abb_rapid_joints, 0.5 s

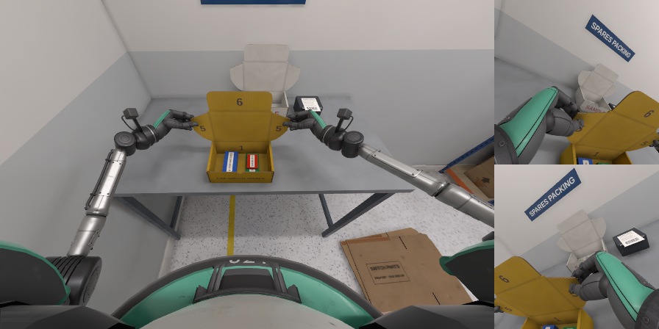R joints 35 56 -54 96 133 -3 1, 568 -145 1034, 27 91 -33, 96 -25 10, 1, tips 15 38 125, 21 54 126, 4 54 126, -13 55 122, -28 54 110. L joints 11 25 -1 92 83 -42 16, 569 192 1034, 25 -91 -33, -97 -24 -10, 1, tips 15 -39 125, 21 -54 126, 4 -54 126, -13 -55 122, -28 -54 110. Torso joints 367. Base. Head 0 52. Camera 86 0 1417, 60 0 -80, 0 -100 0
T_ROB_R: MoveAbsJ [34.9,56.3,-53.7,95.8,132.6,-3.4,1.0], vmax, fine, tool0;
T_ROB_R: g_MoveTo 0.6;
T_ROB_R: Set_thumb [14.8,38.4,125.2];
T_ROB_R: Set_index [21.3,54.0,125.9];
T_ROB_R: Set_middle [3.6,54.0,126.3];
T_ROB_R: Set_ring [-12.9,55.2,122.2];
T_ROB_R: Set_little [-28.1,53.5,109.7];
T_ROB_L: MoveAbsJ [11.3,25.3,-0.8,91.9,83.3,-41.8,15.8], vmax, fine, tool0;
T_ROB_L: g_MoveTo 0.6;
T_ROB_L: Set_thumb [14.7,-38.6,125.1];
T_ROB_L: Set_index [21.2,-54.2,125.8];
T_ROB_L: Set_middle [4.0,-54.1,126.1];
T_ROB_L: Set_ring [-12.6,-54.6,122.3];
T_ROB_L: Set_little [-27.6,-53.6,109.5];
Set_torso [367.3];
Set_base [0.0,0.0,0.0];
Set_head [0.0,51.5];

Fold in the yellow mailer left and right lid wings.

T_ROB_R: MoveAbsJ [35.8,59.5,-63.4,108.1,141.1,24.5,-2.3], vmax, fine, tool0;
T_ROB_R: g_MoveTo 0.3;
T_ROB_R: Set_thumb [21.9,82.6,97.2];
T_ROB_R: Set_index [19.0,31.6,113.1];
T_ROB_R: Set_middle [4.7,40.8,118.2];
T_ROB_R: Set_ring [-11.5,47.4,119.0];
T_ROB_R: Set_little [-27.1,50.6,108.7];
T_ROB_L: MoveAbsJ [-0.4,17.4,1.4,105.9,56.1,-29.4,38.3], vmax, fine, tool0;
T_ROB_L: g_MoveTo 0.0;
T_ROB_L: Set_thumb [21.3,-82.9,97.8];
T_ROB_L: Set_index [19.1,-31.6,113.6];
T_ROB_L: Set_middle [5.2,-41.3,118.1];
T_ROB_L: Set_ring [-11.7,-48.6,118.6];
T_ROB_L: Set_little [-27.6,-50.6,109.5];
Set_base [-0.1,0.1,0.0];
Set_head [-0.1,51.5];
